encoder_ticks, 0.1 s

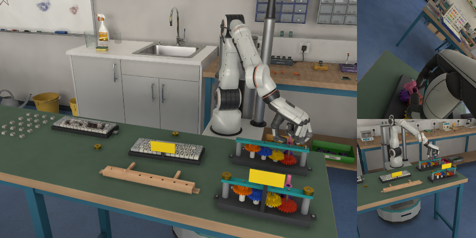R joints -24 -5 118 28 60 -104, 440 311 930, 10 5 -99, 6 100 5, 10, tips 24 44 154, 25 86 157, 9 64 89, -14 61 79, -31 59 72. Torso joints 361. Base. Camera 1560 249 1513, -86 -30 -41, -32 95 0
1775,1994,3386,2363,2726,867,10,24,44,154,25,86,157,9,64,89,-14,61,79,-31,59,72,361,0,0,2048

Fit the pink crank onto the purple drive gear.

1790,2012,3358,2348,2776,864,14,24,42,154,24,91,157,9,62,94,-14,60,81,-31,58,74,361,0,0,2048
